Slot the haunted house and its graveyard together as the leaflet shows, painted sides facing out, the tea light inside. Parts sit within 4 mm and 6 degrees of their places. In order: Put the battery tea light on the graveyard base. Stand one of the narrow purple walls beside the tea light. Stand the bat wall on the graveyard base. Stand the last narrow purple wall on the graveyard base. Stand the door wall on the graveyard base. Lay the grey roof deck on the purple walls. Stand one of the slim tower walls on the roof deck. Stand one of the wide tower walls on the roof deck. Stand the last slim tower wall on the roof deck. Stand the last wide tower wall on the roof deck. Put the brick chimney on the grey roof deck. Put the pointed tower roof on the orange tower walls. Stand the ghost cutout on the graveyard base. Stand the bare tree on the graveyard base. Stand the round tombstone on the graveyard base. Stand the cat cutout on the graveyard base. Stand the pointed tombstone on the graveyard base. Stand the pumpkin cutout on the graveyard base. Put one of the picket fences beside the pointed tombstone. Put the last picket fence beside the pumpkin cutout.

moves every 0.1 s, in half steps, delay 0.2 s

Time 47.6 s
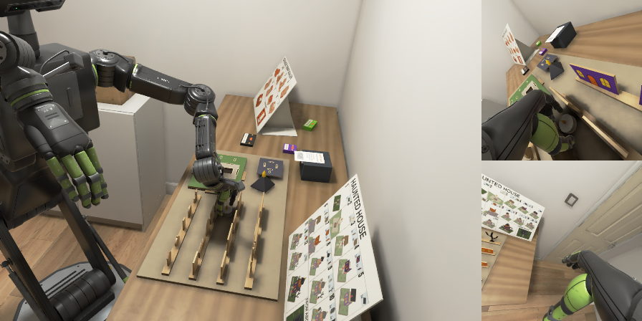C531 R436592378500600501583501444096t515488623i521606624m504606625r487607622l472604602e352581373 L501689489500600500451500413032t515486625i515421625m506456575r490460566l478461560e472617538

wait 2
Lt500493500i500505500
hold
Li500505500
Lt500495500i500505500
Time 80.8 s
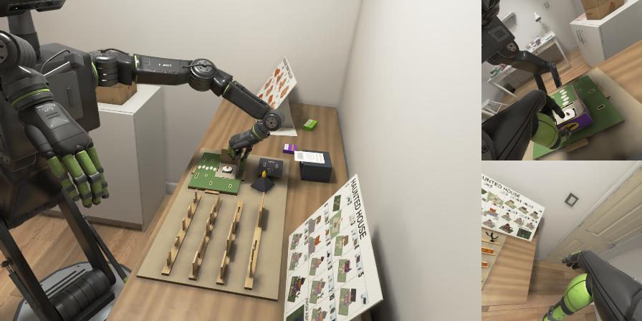C531 R436592378500600500583501444096t515488623i521606624m504606625r487607622l472604602e353582373 L509677549495599511600505492008t515470624i515436626m507457573r490459564l479461559e472603562

hold
Lr500501501
hold
L497494499
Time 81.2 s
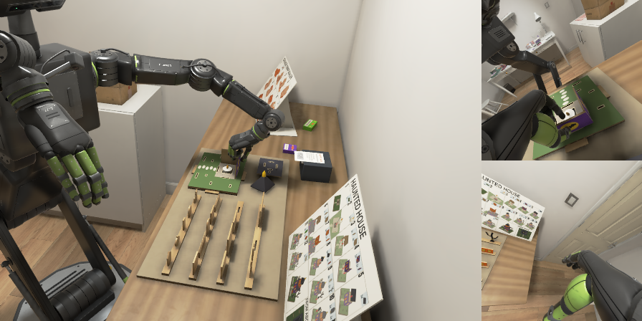C531 R436592378500600500583501444096t515488623i521606624m504606625r487607622l472604602e353582373 L509677549495599511600505492007t515469624i515437625m507457574r490460566l478461560e472603562

L497478499
L497462499
L495458496499488498500
L496460489499476498500
L497464479500468500500e500488500
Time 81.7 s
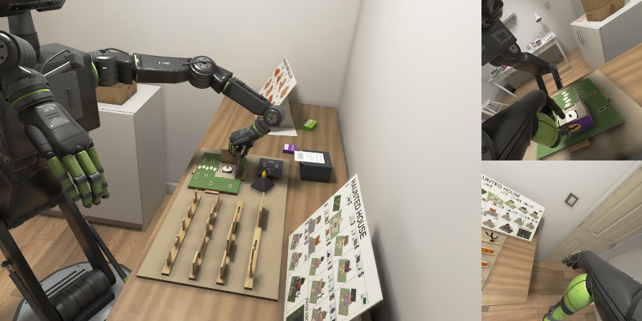C531 R436592378500600500583501444096t515488623i521606624m504606625r487607622l472604602e353582373 L509670548496599511600504498007t515469624i515437625m507457574r490460566l478461560e471600564

L497468467498464501500e503486493
L496474458498462501500
L495478456499462498500
L495482456499460498500
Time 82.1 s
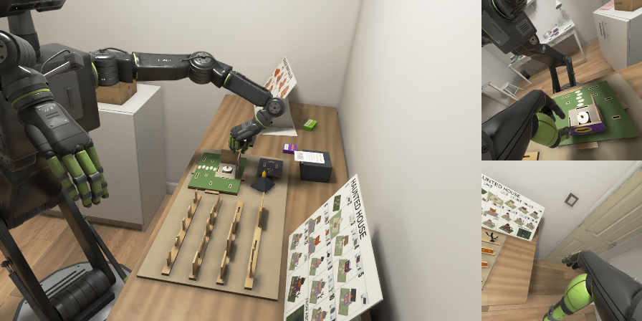C531 R436592378500600500583501444096t515488623i521606624m504606625r487607622l472604602e353582373 L508664541493599508597505525007t515469624i515437625m507457574r490460566l478461560e471597565

L495484456499460498500
L496488454499462498500
L496490454497462499500
L496490454497462499500
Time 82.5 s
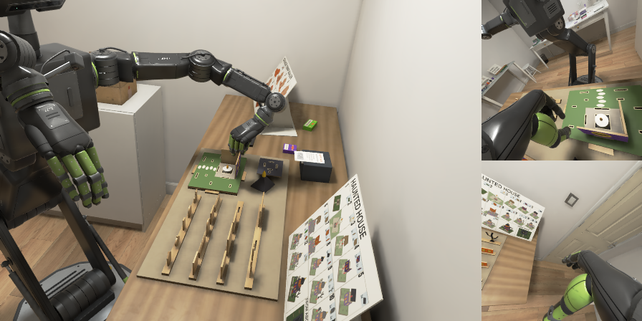C531 R436592378500600500583501444096t515488623i521606624m504606625r487607622l472604602e353582373 L508661531492599506586504552007t515469624i515437625m507457574r490460566l478461560e471596567

L493490453499462498500
L493490453499462498500e494492517
L496492454499462498500e495490515
L496494454498462497500e493496516
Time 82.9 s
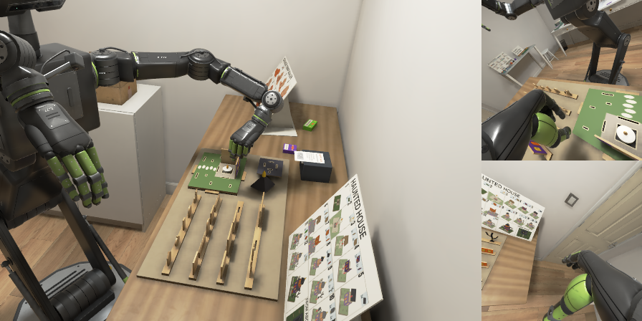C531 R436592378499600500583501444096t515488623i521606624m504606625r487607622l472604602e353582373 L507660522491600503570504571007t515469624i515437625m507457574r490460566l478461560e469596571

L496496454498460497500e492496514
L496496454499460498500
L496494454499462498500
L493496453499462498500
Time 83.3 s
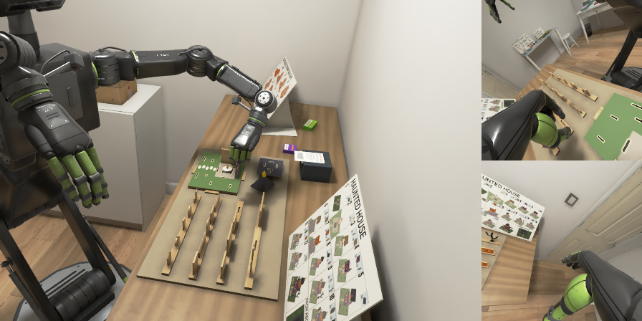C531 R436592378500600500583501444096t515488623i521606624m504606625r487607622l472604602e353582373 L507659510492600500543503590007t515469624i515437625m507457574r490460566l478461560e468594575

L495496452501462497500
L495496452501462497500
L495496452499462498500
L494496455499462498500e501486497
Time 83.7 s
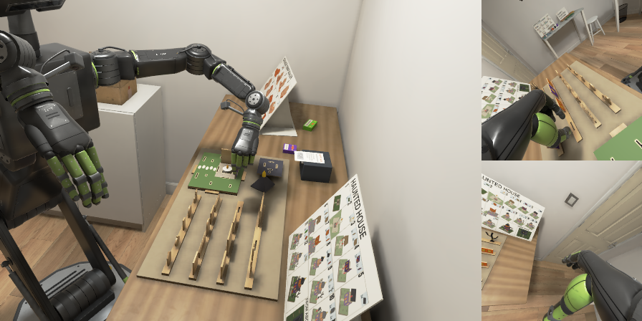C531 R436592378500600500583501444096t515488623i521606624m504606625r487607622l472604602e353582373 L506659501493600499519502598007t515469624i515437625m507457574r490460566l478461560e467593576

L493498453499462498500
L495498452501462497500
L495498452501462497500
L495496452501460497500
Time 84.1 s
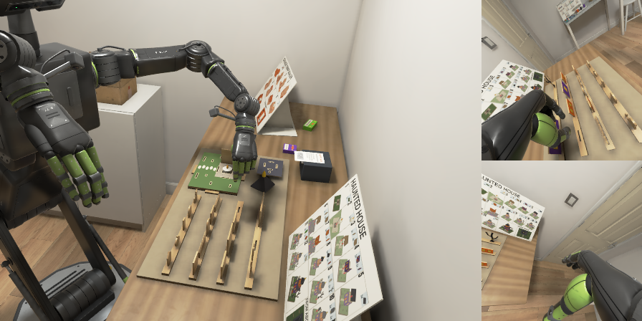C531 R436592378500600500583501444096t515488623i521606624m504606625r487607622l472604602e353582373 L506659491495600498491502600007t515469624i515437625m507457574r490460566l478461560e467590575

L495498452499462498500e510480473
L495500452500462500500e513490467
L493502453502460499500e514496464
L495502452502460499500e515498459
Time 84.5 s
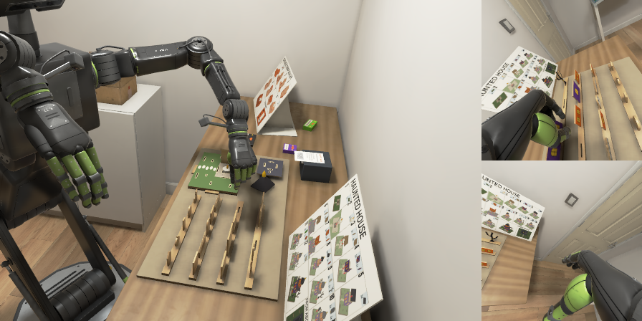C531 R436592378500600500583501444096t515488623i521606624m504606625r487607622l472604602e353582373 L505660479497600497460501591007t515469624i515437625m507457574r490460566l478461560e469586570

L495504452502460499500e515496451
L496504454502460499500
L495502452501460497500
L496504454501460497500
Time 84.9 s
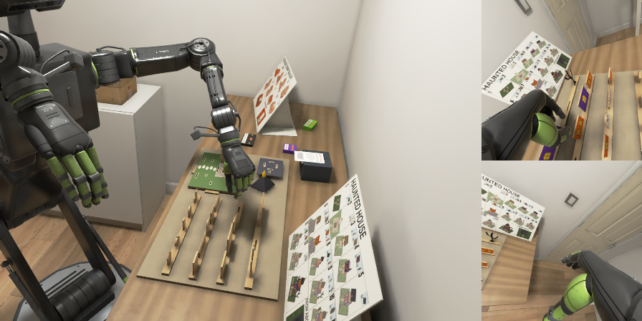C531 R436592378499600500583501444096t515488623i521606624m504606625r487607622l472604602e353582373 L505661470498600498438501578007t515469624i515437625m507457574r490460566l478461560e472585560

L496508454502460499500
L496510454502460499500
L496512454500462500500
L496516458500462500500
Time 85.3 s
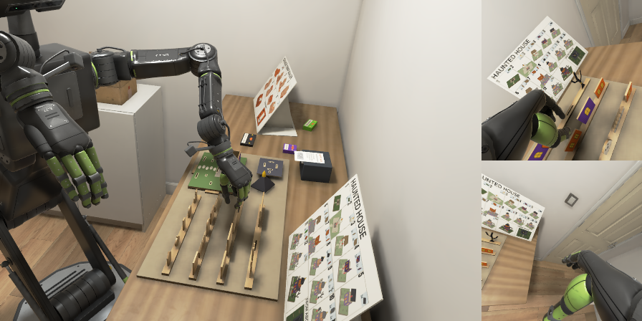C531 R436592378500600500583501444096t515488623i521606624m504606625r487607622l472604602e353582373 L504663458500600499416501554007t515469624i515437625m507457574r490460566l478461560e475587546

L495520461503462501500e499512424
L496526465502462499500e495514421
L497532472502462499500
L497536483502470499500
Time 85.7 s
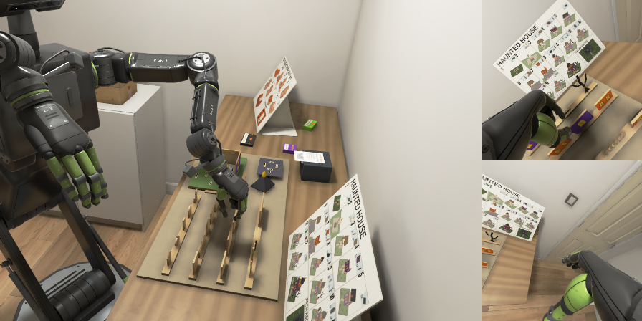C531 R436592378500600500583501444096t515488623i521606624m504606625r487607622l472604602e353582373 L504667451500600499405500531007t515469624i515437625m507457574r490460566l478461560e475590531

L499534494502482499500
L499532503500492500500
L499524503
L498512504
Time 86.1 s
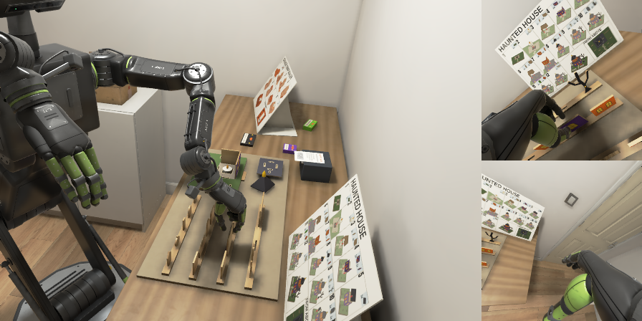C531 R436592378500600501583501444096t515488623i521606624m504606625r487607622l472604602e353582373 L503675448500600500401500516007t515469624i515437625m507457574r490460566l478461560e473596523

L499502503
hold
L499498503
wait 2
L500498504
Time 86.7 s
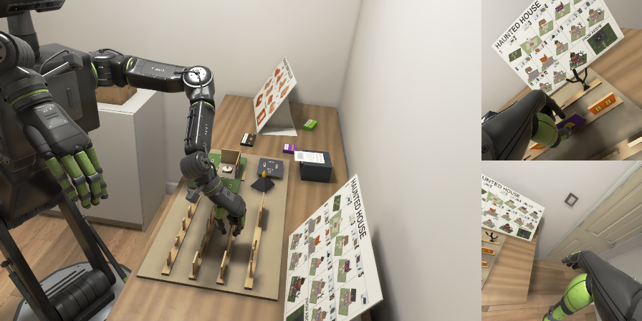C531 R436592378500600501583501444096t515488623i521606624m504606625r487607622l472604602e353582373 L503677448500600500401500516007t515469624i515437625m507457574r490460566l478461560e473597523

hold
hold
L499498503
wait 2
Lt500495500i501504500
hold
Lt500495500i500504500
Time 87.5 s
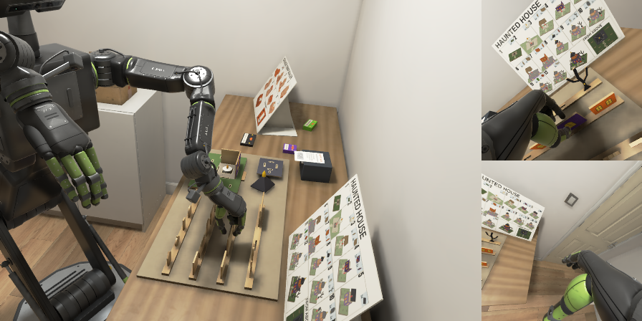C531 R436592378500600501583501444096t515488623i521606624m504606625r487607622l472604602e353582373 L504677449500600500401500516004t515467625i516439625m507457574r490460566l478461560e473597523

Lt500495500i500504500
Lt500495500i500504500
Lt500495500i501505500
Lt500495500i501505500
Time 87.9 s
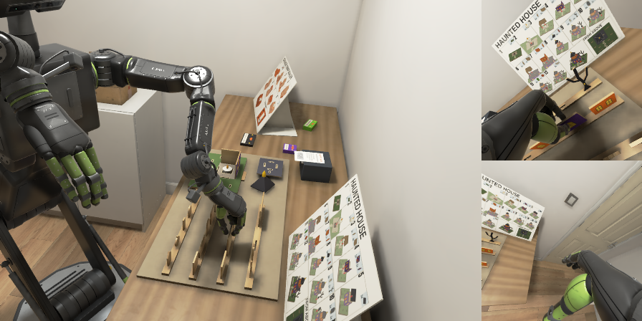C531 R436592378500600501583501444096t515488623i521606624m504606625r487607622l472604602e353582373 L504677449500600500401500516000t515461625i516443626m507457574r490460566l478461560e473597523

Lt500498499i500501499
Lt500495498i500504498m500500498r500500499l500500499
Lm500500497r500500497l501500497
Lt500494499i501506499
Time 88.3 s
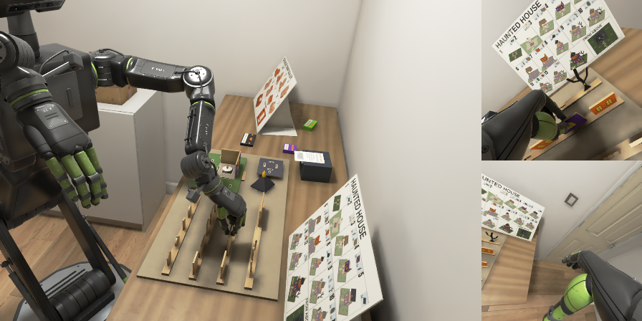C531 R436592378500600501583501444096t515488623i521606624m504606625r487607622l472604602e353582373 L504677449500600500401500516000t515460625i516444625m507457574r490460566l478461560e473597523

Lm500500497r500500497
L498488501m500500497r500499498l500499498
L498472501
L500456504500494500500
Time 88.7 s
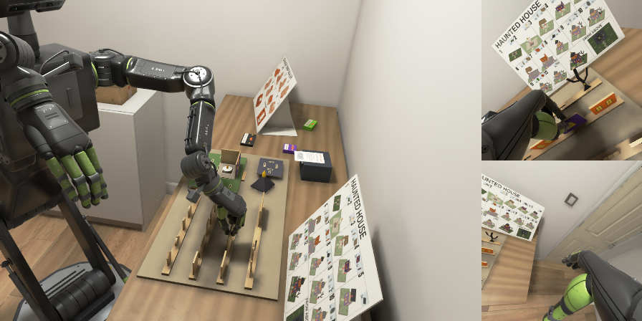C531 R436592378500600501583501444096t515488623i521606624m504606625r487607622l472604602e353582373 L504677449500600500401500516000t515460625i516444626m507457570r490460562l479461556e473596523

L498444508500484500500e499470498
L496440521500474500500e498462501
L495438538499466498500
L493446555502462499500
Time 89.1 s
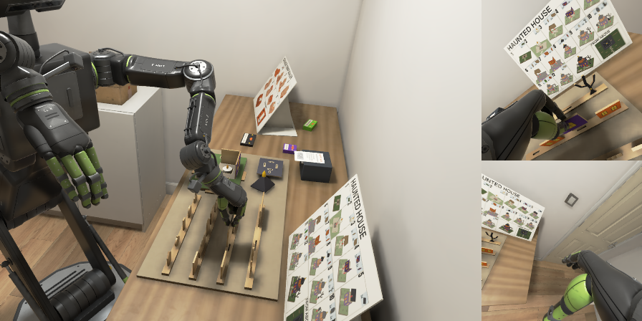C531 R436592378500600501583501444096t515488623i521606624m504606625r487607622l472604602e352582373 L504666450500600500400500505000t515460625i516444626m507457569r490459562l479460556e473590524

L495452566502462499500
L495466573500462500500
L492474577500462500500
L491480580502462499500
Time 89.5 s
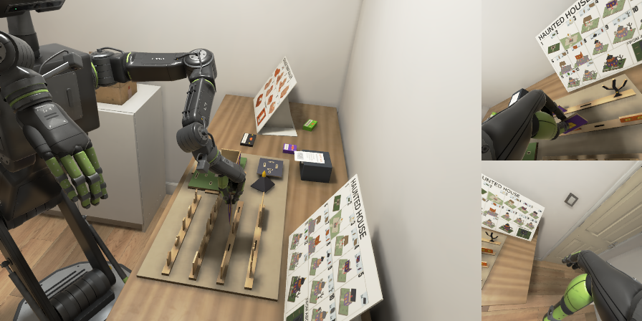C531 R436592378500600501583501444096t515488623i521606624m504606625r487607622l472604602e353582373 L502656466501600500404501473000t515459625i516444626m507457569r490459562l479460556e474585532

L491486580502462499500t502495498m500500499r500499499e501492537
L492490581502462499500e500494539
L492492581502462499500e499498542
L492494581501462502500e498500543
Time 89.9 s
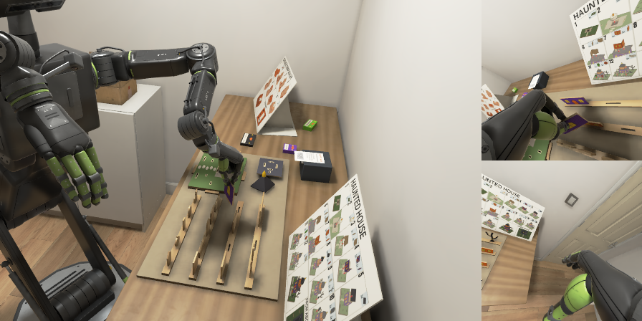C531 R436591378500600501583501444096t515488623i521606624m504606625r487607622l472604602e353582373 L501653481503600501413502450000t515460625i516445626m507457568r490459561l479460555e474583541

L491496580501464502500e497502541
L491498580502464499500e496504540
L492500581502462499500
L492500581502462499500
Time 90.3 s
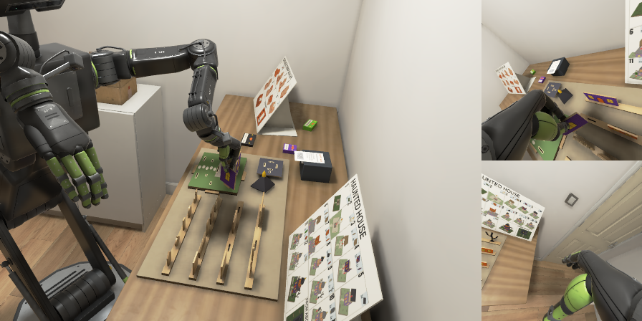C531 R436592378500600501583501444096t515488623i521606624m504606625r487607622l472604602e352582373 L500653498502600501430503429000t516460625i516445626m507457568r490458561l479460555e474583552

L491500580503462501500
L491500580503462501500
L491500580502462499500
L493502579502464499500
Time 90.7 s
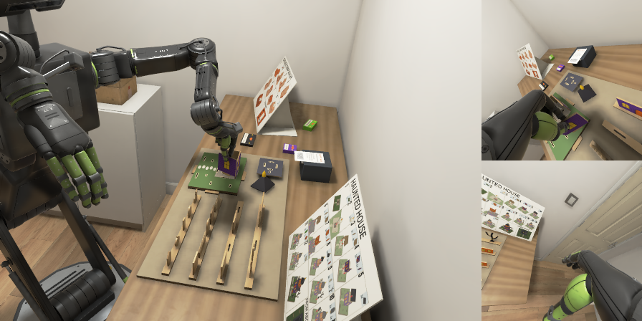C531 R436592378500600501583501444096t515488623i521606624m504606625r487607622l472604602e352582373 L498653515502600503453503412000t516460625i516445626m507457568r490458561l479460555e471585563

L492504577503464501500e483502545
L492506577503464501500
L493510570502466499500
L494526552500474500500
